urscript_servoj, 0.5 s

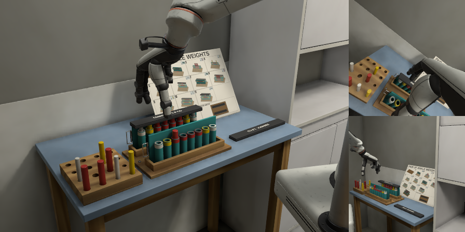R joints -65 4 108 -48 50 49, 370 491 1018, 0 0 -100, 91 41 0, 122, tips 24 -8 177, 28 143 178, 7 127 178, -14 57 94, -30 55 84. Torso joints 463. Base. Camera -548 593 1357, 91 -16 -38, -18 -98 -1
servoj([-1.1306, 0.0769, 1.8934, -0.8451, 0.8721, 0.8474])
rq_move(27)
set_thumb([0.024, -0.008, 0.177])
set_index([0.028, 0.143, 0.178])
set_middle([0.007, 0.127, 0.178])
set_ring([-0.014, 0.057, 0.094])
set_little([-0.030, 0.055, 0.084])
set_torso([0.463])
set_base([0.000, 0.000, 0.0000])

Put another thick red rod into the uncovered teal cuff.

servoj([-1.1380, 0.0826, 1.8887, -0.8501, 0.8761, 0.8554])
rq_move(19)
set_thumb([0.021, -0.008, 0.176])
set_index([0.033, 0.136, 0.178])
set_middle([0.009, 0.136, 0.178])
set_little([-0.030, 0.056, 0.084])
